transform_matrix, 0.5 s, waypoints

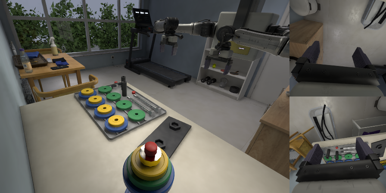R 423 -279 276, 0 0 -100, 0 100 0, 94. L 438 75 257, 0 0 -100, 0 -100 0, 94. Base. Camera 1221 384 479, -60 -65 -48, -75 65 6
right matrix: -1.000 0.000 -0.003 0.423 0.000 1.000 -0.001 -0.279 0.003 -0.001 -1.000 0.276; gripper: 0.094
left matrix: 1.000 -0.001 -0.003 0.438 -0.001 -1.000 -0.001 0.075 -0.003 0.001 -1.000 0.257; gripper: 0.094
base: 0.000 0.000 0.000

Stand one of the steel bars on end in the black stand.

right matrix: -1.000 0.000 0.000 0.428 0.000 1.000 -0.001 -0.278 0.000 -0.001 -1.000 0.278
left matrix: 1.000 0.000 0.000 0.442 0.000 -1.000 0.000 0.076 0.000 0.000 -1.000 0.258
base: 0.111 -0.002 0.102
